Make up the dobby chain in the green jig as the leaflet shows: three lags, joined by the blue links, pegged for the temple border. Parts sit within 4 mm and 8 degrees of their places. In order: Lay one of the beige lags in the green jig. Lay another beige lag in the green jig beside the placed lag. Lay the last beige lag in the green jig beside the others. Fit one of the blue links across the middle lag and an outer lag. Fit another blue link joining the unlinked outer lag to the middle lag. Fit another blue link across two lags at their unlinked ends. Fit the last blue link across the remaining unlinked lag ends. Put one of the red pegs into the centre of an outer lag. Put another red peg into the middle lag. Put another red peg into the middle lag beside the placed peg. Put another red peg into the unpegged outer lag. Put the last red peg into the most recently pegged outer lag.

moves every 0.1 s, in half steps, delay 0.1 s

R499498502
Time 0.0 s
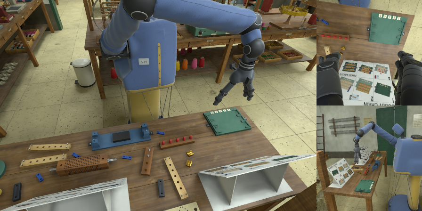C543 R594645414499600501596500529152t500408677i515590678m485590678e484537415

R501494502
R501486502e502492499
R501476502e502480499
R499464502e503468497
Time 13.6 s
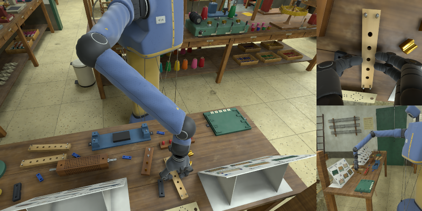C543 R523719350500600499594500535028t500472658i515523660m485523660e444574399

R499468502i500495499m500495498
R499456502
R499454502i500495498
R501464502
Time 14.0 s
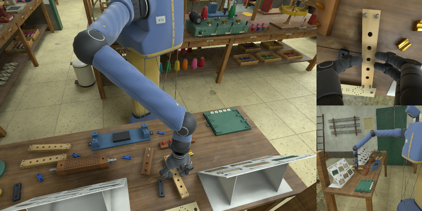C543 R524712350500600499594500535028t500472659i515523660m485523660e442571399

R501478504
hold
hold
hold
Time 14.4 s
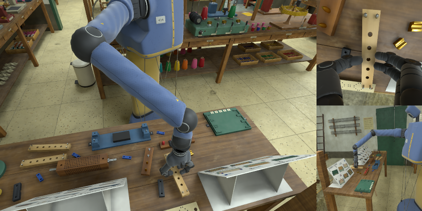C543 R523709351500600499594500535028t500472659i515523660m485523660e440569399

R499476510e502486501
R500452521500498500500e489474503
R509432540500490500500e486466504
R517430562500484500500
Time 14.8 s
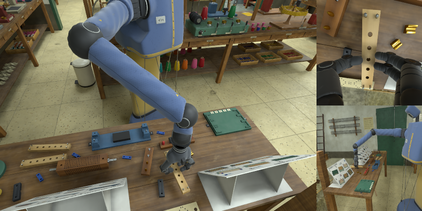C543 R524703353500600499593500536028t500472659i515523660m485523660e439565400

R532440581502476501500
R543454591501470502500
R554470596501468502500e530480499
R558484597502466501500e539486497
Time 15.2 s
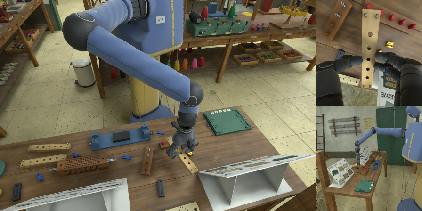C543 R531692370500600499585500553028t500472659i515523660m485523660e437558400

R561492596502464501500e549492496
R566494593502464501500e554496495
R569496588500464500500e564496496
R576496586500462500500e574496497
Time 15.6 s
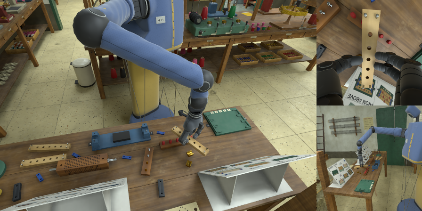C543 R544691389500600500569500573028t500472659i515523660m485523660e446555400

R580496579502462501500e582496500
R584498576502462501500e589500502
R586498568500464500500e591502505
R590498563500464500500e589498508
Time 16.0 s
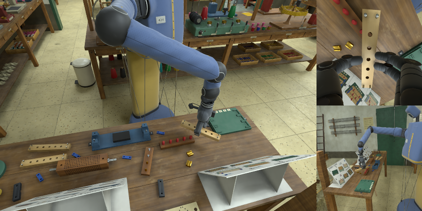C543 R561691405500600500546500589028t500472659i515523660m485523660e464553400

R593500558500464500500e596502513
R598500555500464500500e599500518
R599500551500464500500e600504520
R600504549500464500500e599508524
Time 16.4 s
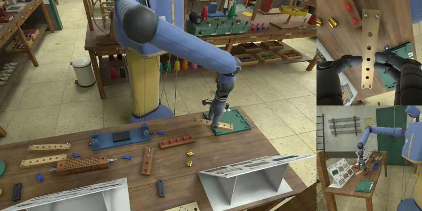C543 R581691416499600500521500598028t500472659i515523660m485523660e485552403

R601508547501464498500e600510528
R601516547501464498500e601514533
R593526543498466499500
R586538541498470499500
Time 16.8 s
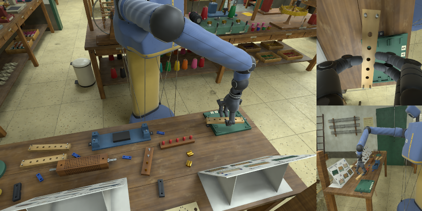C543 R603694426499600501494499600028t500472659i515523660m485523660e507553409

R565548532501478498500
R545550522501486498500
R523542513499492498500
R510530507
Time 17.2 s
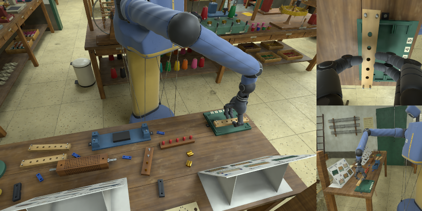C543 R615705432499600501479499598028t500472659i515523660m485523660e523561416

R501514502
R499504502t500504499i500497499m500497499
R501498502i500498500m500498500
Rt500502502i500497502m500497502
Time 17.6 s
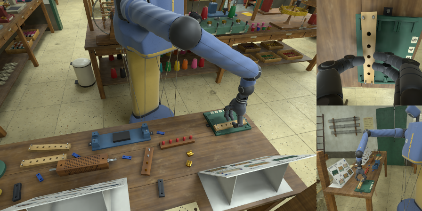C543 R616708432500600500478500598017t500478657i515518658m485518658e524564416

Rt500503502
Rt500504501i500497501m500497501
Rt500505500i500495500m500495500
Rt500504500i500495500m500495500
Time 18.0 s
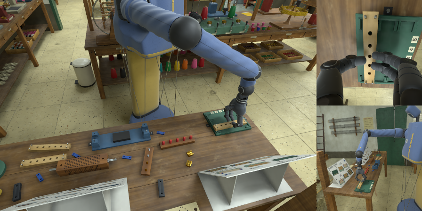C543 R616708432500600500479500598010t500482658i515515660m485515660e524564416

Rt500504500i500495500m500495500
Rt500504500i500495500m500495500
Rt500495500i500507500m500508500
Rt500485501i500516500m500516500
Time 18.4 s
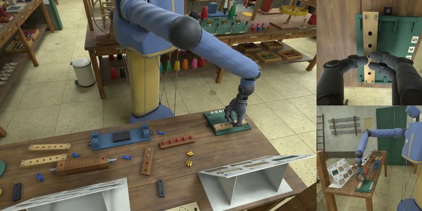C543 R616708432500600500479500598000t500487658i515509660m485509660e524564416

Rt500483500i500520500m500519500
Rm500514500
hold
Rt500498500m500503500
